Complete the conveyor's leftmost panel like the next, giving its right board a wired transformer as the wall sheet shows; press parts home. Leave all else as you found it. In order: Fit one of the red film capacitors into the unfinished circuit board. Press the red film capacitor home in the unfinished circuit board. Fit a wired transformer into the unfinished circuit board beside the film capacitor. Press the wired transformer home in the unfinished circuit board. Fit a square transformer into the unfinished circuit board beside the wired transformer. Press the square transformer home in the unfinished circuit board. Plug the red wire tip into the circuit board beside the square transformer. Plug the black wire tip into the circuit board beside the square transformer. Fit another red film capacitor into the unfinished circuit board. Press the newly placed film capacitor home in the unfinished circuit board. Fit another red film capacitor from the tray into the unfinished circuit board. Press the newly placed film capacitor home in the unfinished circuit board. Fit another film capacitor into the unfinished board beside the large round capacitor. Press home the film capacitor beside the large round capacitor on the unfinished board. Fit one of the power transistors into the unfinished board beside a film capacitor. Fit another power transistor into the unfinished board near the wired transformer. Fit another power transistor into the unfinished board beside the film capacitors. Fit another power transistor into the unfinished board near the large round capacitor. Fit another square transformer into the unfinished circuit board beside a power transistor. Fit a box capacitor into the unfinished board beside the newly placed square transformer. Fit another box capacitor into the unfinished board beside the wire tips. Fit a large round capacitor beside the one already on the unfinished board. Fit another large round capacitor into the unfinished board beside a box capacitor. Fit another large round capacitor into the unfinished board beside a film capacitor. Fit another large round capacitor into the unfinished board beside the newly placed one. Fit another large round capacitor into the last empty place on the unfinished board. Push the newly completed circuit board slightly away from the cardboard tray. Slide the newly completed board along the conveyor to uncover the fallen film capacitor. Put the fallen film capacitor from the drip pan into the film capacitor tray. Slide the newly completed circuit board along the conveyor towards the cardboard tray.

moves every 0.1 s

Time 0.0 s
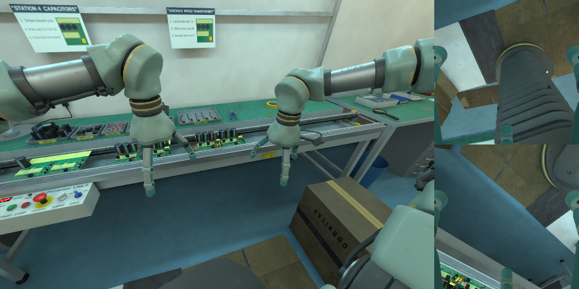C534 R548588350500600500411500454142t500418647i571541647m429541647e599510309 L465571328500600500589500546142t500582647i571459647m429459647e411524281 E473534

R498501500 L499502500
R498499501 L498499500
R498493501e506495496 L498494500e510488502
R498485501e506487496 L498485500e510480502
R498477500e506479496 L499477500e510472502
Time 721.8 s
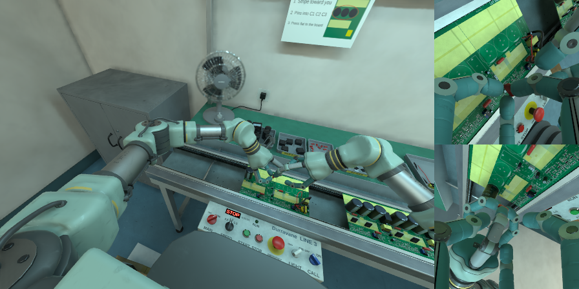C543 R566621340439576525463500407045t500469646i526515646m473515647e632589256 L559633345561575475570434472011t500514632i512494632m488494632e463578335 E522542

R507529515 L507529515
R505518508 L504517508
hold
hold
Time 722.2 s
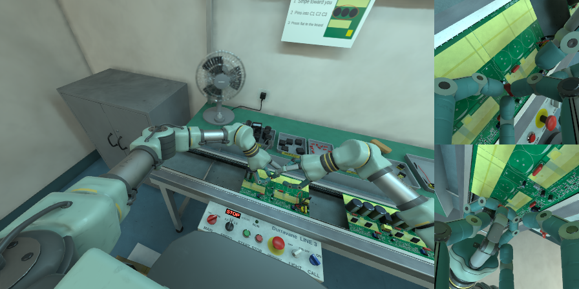C543 R567627343440576525463501407045t500469646i526515646m473515647e629592258 L561639348561575475570434472011t500514632i512494632m488494632e467582334 E522542

hold
hold
R499509501500497506500
R497517503500495511500
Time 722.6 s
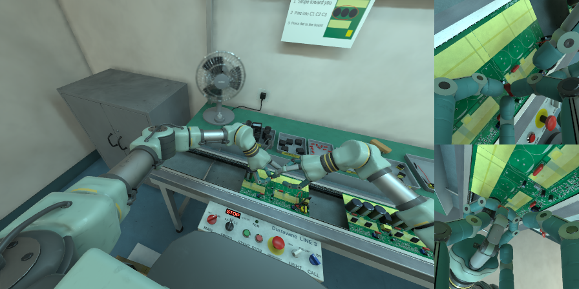C543 R567628343436574524465500406045t500469646i526515646m473515647e629592258 L561639348561575476570434472011t500514632i512494632m488494632e467582334 E522542

R495522504499494513500
R494519504500495510500
R493514503500497506500
R492511502
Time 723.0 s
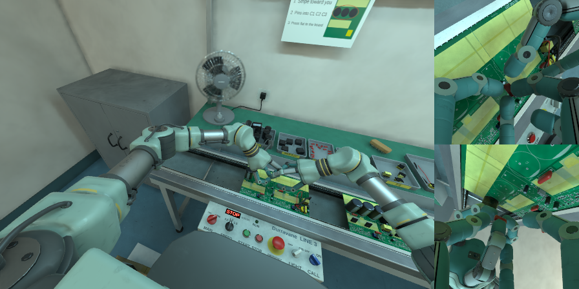C543 R564634345427566519470495405045t500469646i526515646m473515647e624597260 L560639348561575476570434472011t500514632i512494632m488494632e467582334 E522542

R493509501
R495507500 L501501498
R498505500
hold
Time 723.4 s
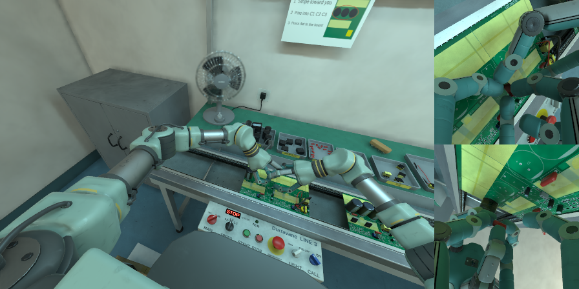C543 R562636345427566520470495405045t500469646i526515646m473515647e622598261 L561639348561575476570434472011t500514632i512494632m488494632e467582334 E522542

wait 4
R501501498
R500501498
hold
hold
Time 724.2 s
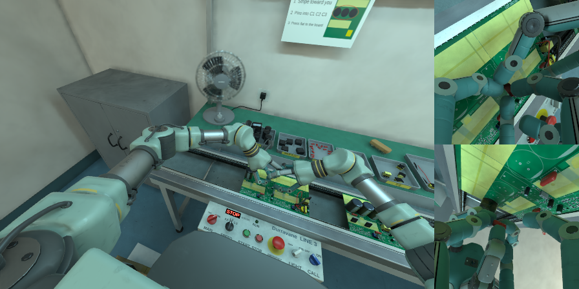C543 R562636345427566520470495405045t500469646i526515646m473515647e622599261 L561639348561575476570434472011t500514632i511494632m488494632e467582334 E522542

hold
R501502499t500504500i496498500m505497499
R502502499m505497499
Rt500504500i496498500m505498500 Lm502502498
Rt500505500i496498500m504498500
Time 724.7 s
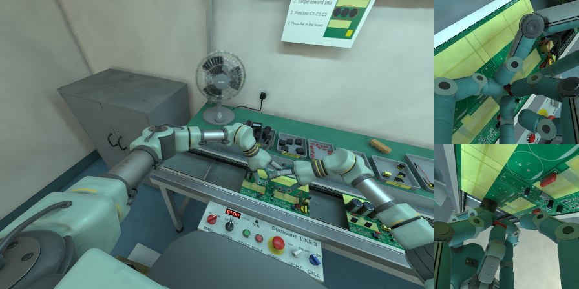C543 R562636345427566520470495405037t500472647i523513646m478513646e622599261 L561639348561575476570434472011t500514632i511494632m488494632e467582334 E522542

Rt500505500i496498500m504498500
Rt500505500i496498500m504498500
Rt500506499i496498500m504498500
Rt500504499i496497500m504498500
Rt500501499i496497500m504498500
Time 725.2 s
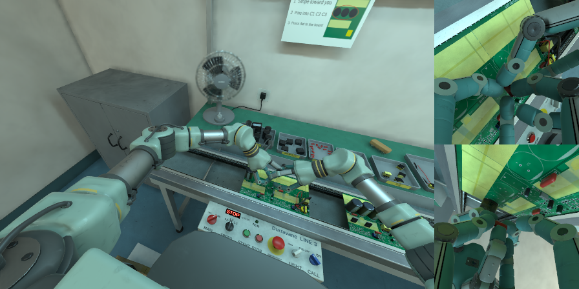C543 R562636345427566520470495405028t500475647i518511646m483510646e622599261 L561639348561575476570434472011t500514632i511494632m488494632e467582334 E522542

R500502499i496497500m504497500
Ri496498500m504497500
Ri496498500m504497500
Rt500501500i496498500m504498500
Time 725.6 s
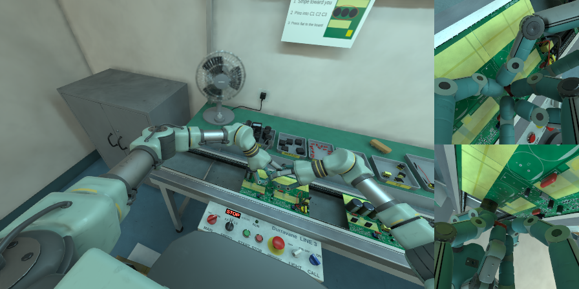C543 R562636345427566520470495405021t500474647i513508647m487507647e622599261 L560639348561575476570434472011t500514632i511494632m488494632e467582334 E522542

Ri496498500m504498500
Ri496497500m504498500 Lt500498499i499503498
Ri496497500m504498500
Ri495497500m504497500
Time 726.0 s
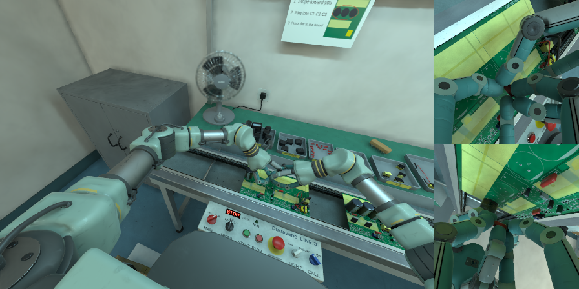C543 R562636345427566520470495405016t500474647i510505647m491505647e622599261 L560639348561575476570434472011t500514632i511493632m488494632e467582334 E522542

Ri495498500m505497500
Rt500503499i498499499m502499499
Rt500507498i495497496m506497496
Rt500511496i490494493m511494492 Lm502503498
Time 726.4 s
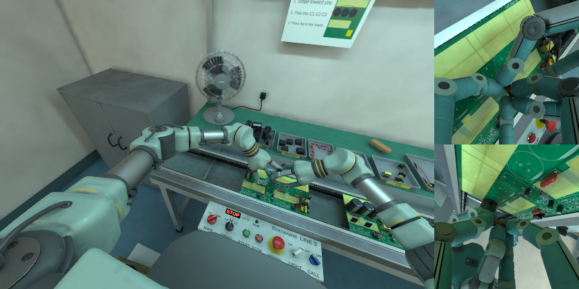C543 R562636345427566520470495405013t500474647i507504647m492504647e622599261 L561639348561575476570434472011t500514632i511493632m488493632e467582334 E522542

Rt500512495i488493492m513493491
hold
Rt500511496m511492493
Rt500509497i492495495m508493495
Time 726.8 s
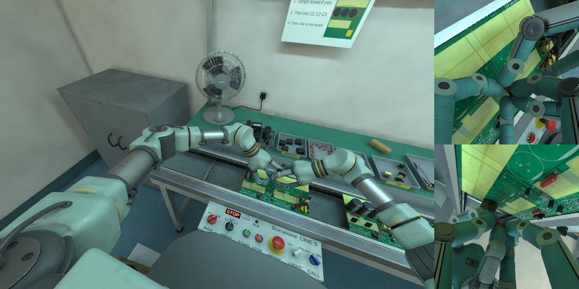C543 R562636345427566520470495405010t500475647i506503646m494505646e622599261 L561639348561575476570434472011t500514632i511493632m488494632e467582334 E522542

Rt500507498i493496496m506494496
Rt500508497i493495495m507493495 Li499503499m502502499
Rt500509496i491495494m508493494 Lt500499500i500501500m501501500
Rt500509497i493495495m507493495 Lt500501500i501500500m499500500
Rt500508497i494496496m506494496 Lt500503500i502499500m498499500
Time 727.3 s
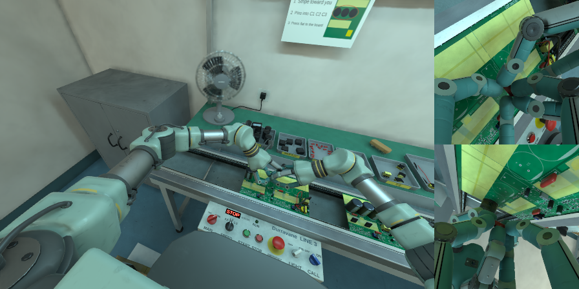C543 R562636345427566520470495405010t500475647i506503646m494504646e622599261 L561639348561575476570434472012t500515632i511492632m488493632e467582334 E522542

Lt500504500i504498500m496498500
Lt500505500i506498500m495497500
Lt500505500i507497500m495497500
Li507497500
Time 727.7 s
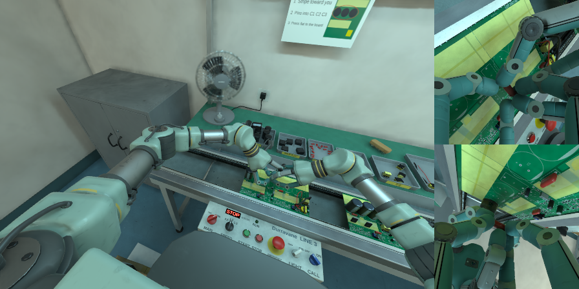C543 R562636345427566520470495405010t500475647i506503646m493504646e622599261 L561639348561575476570434472023t500520632i516490632m483490632e467582334 E522542

Lt500502501i506498501
Li503500501
Li500501501
L499498499i498501500
Rm506493495 L496495500t500505500i503498500m495497501
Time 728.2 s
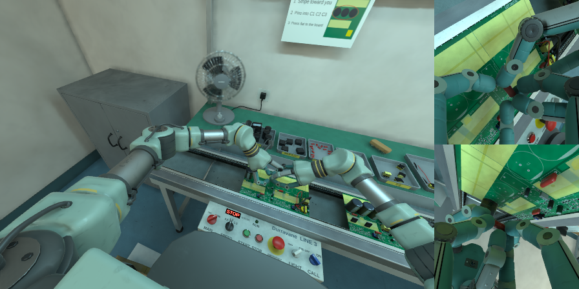C543 R562637345427566520470495405011t500475647i506503646m493504646e622599261 L560639348561575476570434472027t500522633i520489633m482490632e467582334 E522542

L493491501t500511501i509494501m490494502
L491489502
L490487502
Rt500509497i493495496m507492495 L490487503
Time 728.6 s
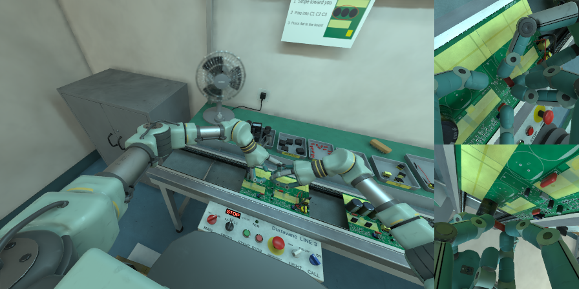C543 R562636345427566520470495405011t500475647i506503646m493504646e622599261 L557635349561575476570434472047t500532634i528484634m473485634e464579335 E522542

L491489502
L494493500
Rt500510496m508492494 L497497499
hold
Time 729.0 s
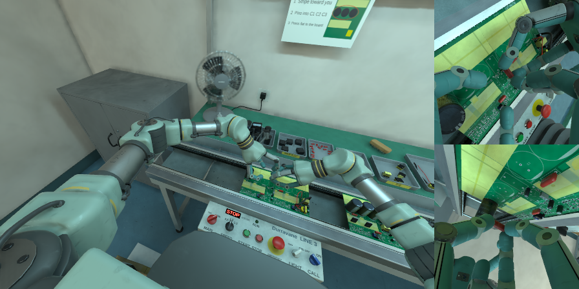C543 R562636345427566520470495405010t500475647i506503646m493504646e622599261 L554631351561575476570434472049t500533634i529483634m472484634e461577335 E522542

Rt500511496m509492494
hold
Ri493495495
Ri492494495
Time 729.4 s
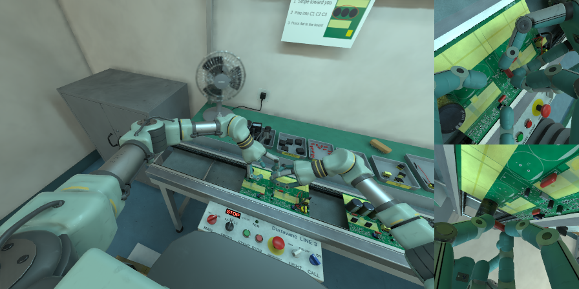C543 R562636345427566520470495405010t500475647i506503646m493504646e622599261 L554631351561575476570434472049t500533634i529483634m472484634e461577335 E522542

Rm509491494
Rm510491493
L501501497
hold
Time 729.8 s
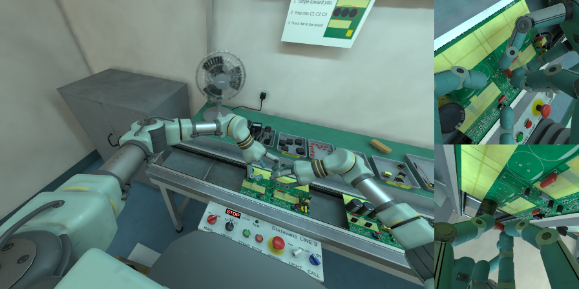C543 R562636345427566520470495405010t500475647i506502646m493504646e622599261 L554631350561575476570434472049t500533634i529483634m472484634e461577335 E522542

hold
hold
R498499500503494495500 L493498497509509501500t500495499i496503499m504502499
R494496501507489490500 L485495496517518503500
R491493502509484487500 L479492495523525504500
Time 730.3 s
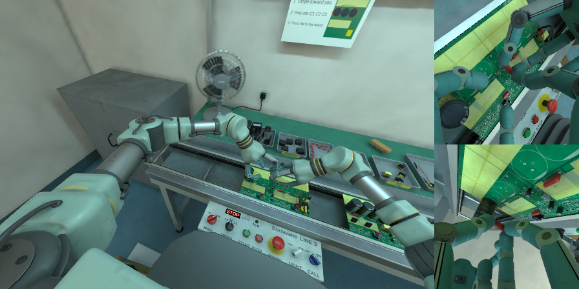C543 R561636345430569518476500403010t500475647i506502646m493504646e622596263 L552630350558578477567438459044t500529633i526485633m474485633e459574336 E522542

R491494502509483486500 L477492495522526505500i496502499m503502499
R492494502509482486500 L478492495521527505500t500498500
R492494502508482487500 L479492495520528506500i498501500
R492494502508482488500 L479493494519528507500
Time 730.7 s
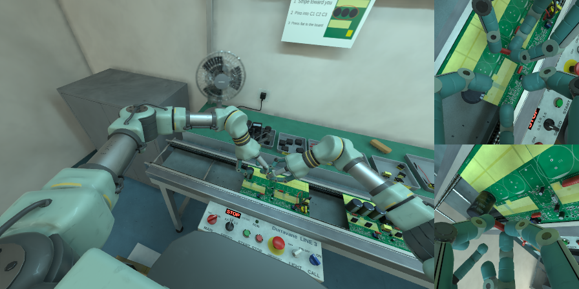C543 R558633346440579511500514401010t500475647i506502646m493504646e621589269 L543627349546587483550459424037t500527633i523487632m477487633e456566337 E522542

R491494502507482488500 L479492494518529507500
R491494502506481488500 L479493494517530507500
R491494502506481488500 L479492495516530508500
R491494502505480489500 L479493495515530509500
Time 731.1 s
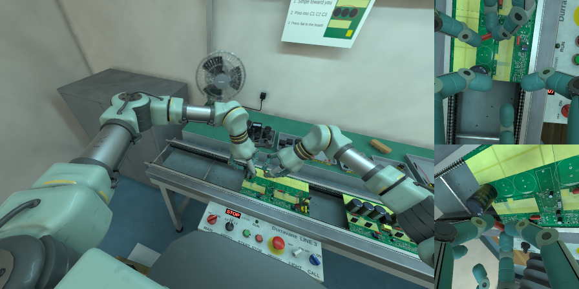C543 R554631348451587505526520406010t500475647i506502646m493504646e617581276 L534625347532594489519482404037t500526633i523487633m477487633e454557337 E522542

R491494501505480489500 L479492495514530509500
R492494501504479489500 L481494494513531508500
R492494501503479489500 L485495493513531507500
R492494501503479490500 L491497489514531504500
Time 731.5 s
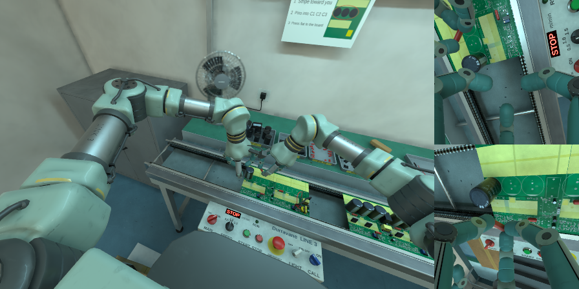C543 R551629348463593499553520417010t500475647i506502646m493504646e611573282 L526622346520598496481500402037t500526633i523487633m477487633e454548337 E522542

R491494501502479491500t500512495i493495495m509490493 L498499486516530501500
R491494500501479491500 L502500484518530499500
R491494500500478491500 L504501484518529500500
R491495499500478491500 L504501484518529501500
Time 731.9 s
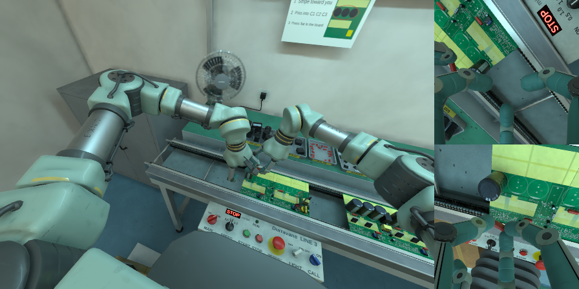C543 R548626349476597492575513435010t500475646i506503646m493503646e603565288 L525621341520597510446520418037t500526633i523487633m477487633e454544337 E522542

R491495500499478491500 L504501484518529502500
R492495500499478492500 L504502484519529503500
R492496499498479492500 L504501484519529504500
R493504497498481494500 L504502484519528506500
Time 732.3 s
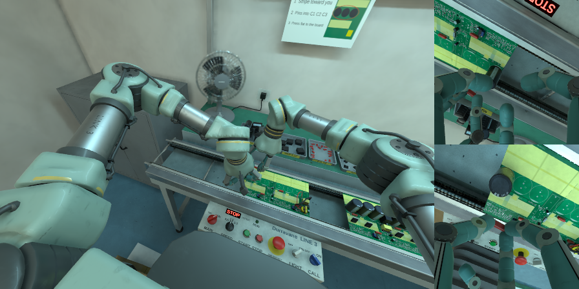C543 R545624350489598485591504459010t500475646i506503646m493503646e592559293 L526622336524594526420534451037t500526633i523487633m477487633e458540336 E522542

R493512496498484495500 L504501484519527507500
R496521495498490497500 L504502484520527509500
R499524495 L504501486519525509500
R501519494 L503501490513517506500
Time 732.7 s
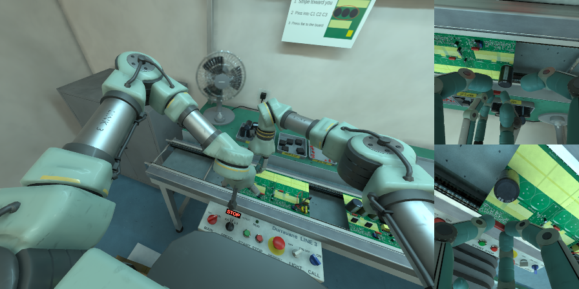C543 R543628351496598482596499472010t500475646i506503646m493504646e584560295 L527622332526589538407533486037t500526633i523487633m477487633e468535335 E522542

R500510493500499500500
hold
hold
hold
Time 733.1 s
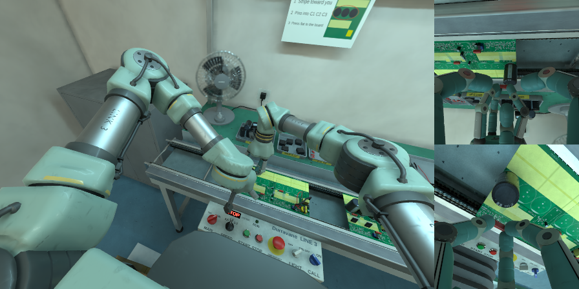C543 R543631351496598482596499472010t500475646i506503646m493504646e584562295 L527622330527586543405531498037t500526633i523487633m477487633e470534335 E522542

L502501500500500501500
hold
R500502492
hold
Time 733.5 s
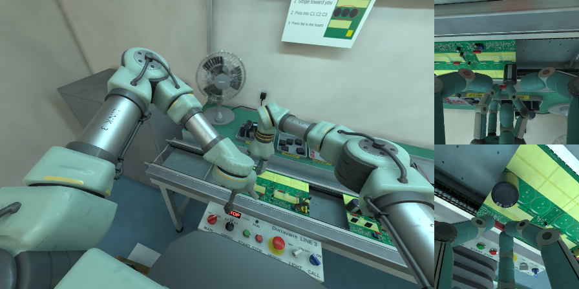C543 R543631351496598482596499472010t500475646i506503646m493504646e584562295 L527622330527586542405530498037t500526633i523487633m477487633e471534335 E522542

hold
hold
R500506492i494495496 L502501497504504502500
R500510492 L503501495507508504500
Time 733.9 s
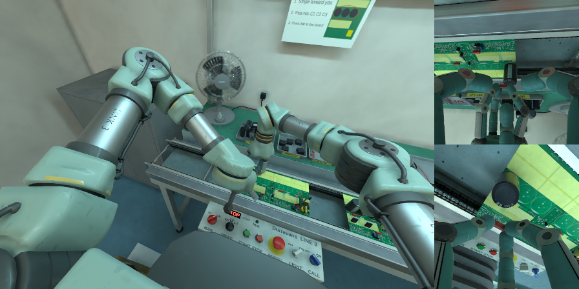C543 R543632351496598482596499472010t500475646i506503646m493504646e584562295 L527622330527586544404529502037t500526633i523487633m477487633e471534335 E522542

R500510492 L503501495506508504500
R500506493 L503500498503504502500
hold
hold
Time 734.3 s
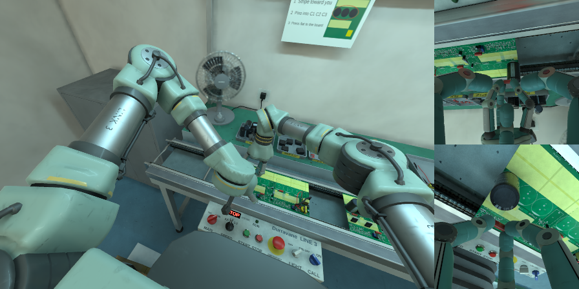C543 R543634351496598482596499472010t500475646i506503646m493504646e584563295 L528622329527585546404527508037t500526633i523487633m477487633e475532334 E522542

hold
hold
hold
R500502493 L502501501
L502500502
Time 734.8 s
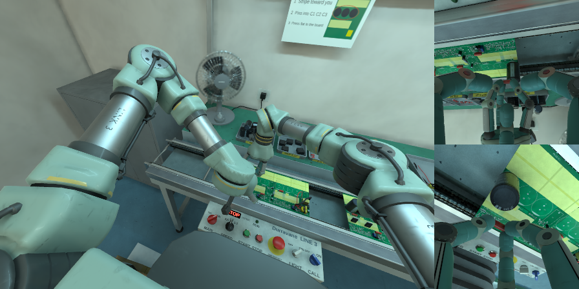C543 R543634351496598482596499472010t500475646i506503646m493504646e584563295 L528622329527585546404527508037t500526633i523487633m477487633e475532334 E522542

hold
L502500501
hold
hold
R499504493497498501500
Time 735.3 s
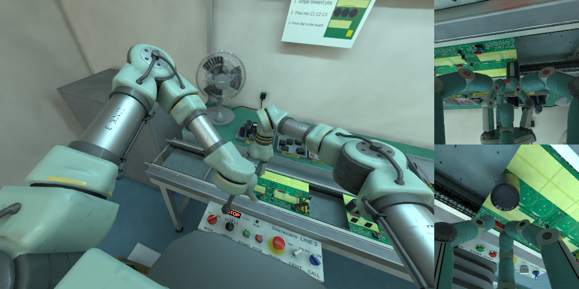C543 R543634351496598482596499472010t500475646i506503646m493504646e584563295 L528621329527585546404527508037t500526633i523487633m477487633e474532334 E522542

R498506494496498503500 L502501500
R497509493496498503500
R498512492
R499515490i495495497
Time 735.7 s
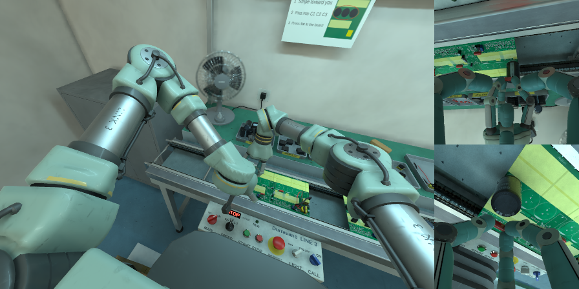C543 R543636351494597478596500473010t500475646i506503646m493504646e579565296 L528622329527585546404527508037t500526633i523487633m477487633e474532334 E522542

R500517489499499500500
R500517489
R501516490
R502515490500500500500
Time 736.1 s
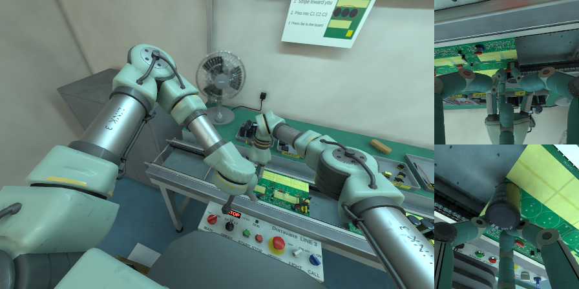C543 R543641352493597478596500473010t500475646i506503646m493504646e575569296 L528622329527585546404527508037t500526633i523487633m477487633e474532334 E522542

R502513489
R503511488
R502508488
R502504488
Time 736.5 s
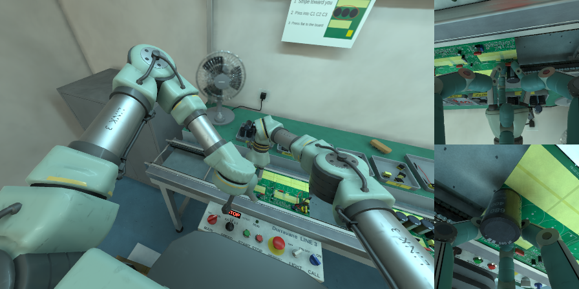C543 R543646352493597478596500472010t500475646i506503646m493504646e574572296 L528622329527585546404527508037t500526633i523487633m477487633e474532334 E522542

hold
hold
hold
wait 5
R502501489
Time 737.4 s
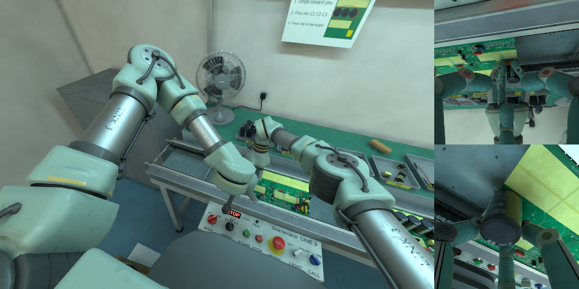C543 R543646351493597478596500472010t500475646i506503646m493504646e574572296 L528622329527585546404527508037t500526633i523487633m477487633e474532334 E522542

hold
R502502488
hold
hold
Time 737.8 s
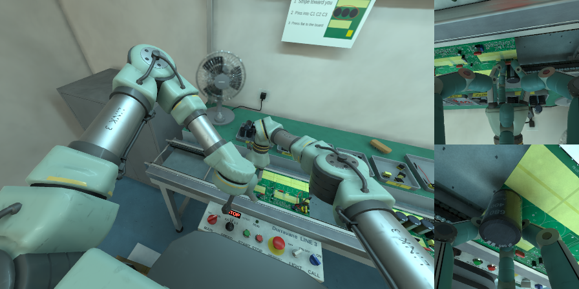C543 R543647351493597478596500472010t500475646i506503646m493504646e574572295 L528622329527585546404527508037t500526633i523487633m477487633e475532334 E522542

R502500489
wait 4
R501500489
Ri494494495m508491494
hold
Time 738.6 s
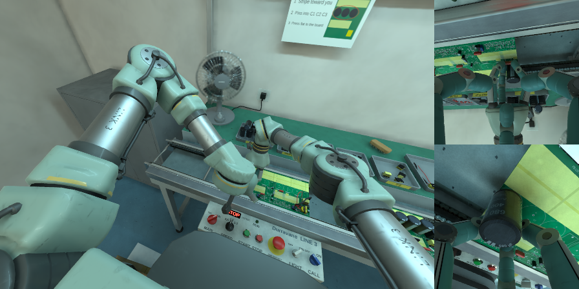C543 R543646351493597478596500472010t500475646i506503646m493504646e574572296 L528622329527585546404527508037t500526633i523487633m477487633e474532334 E522542

hold
hold
R502501489
hold
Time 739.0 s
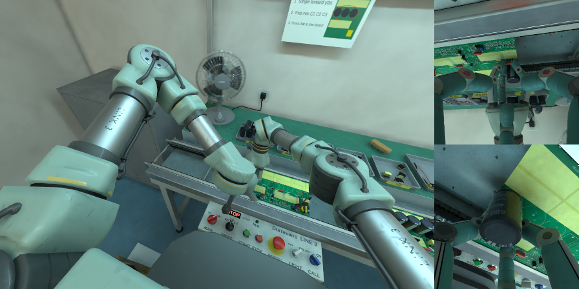C543 R543646351493597478596500472010t500475646i506502646m493504646e574572296 L528622329527585546404527508037t500526633i523487633m477487633e474532334 E522542

hold
Ri491497495m507494495
Ri490497494m510493494
Rt500505498i491497495m509494494
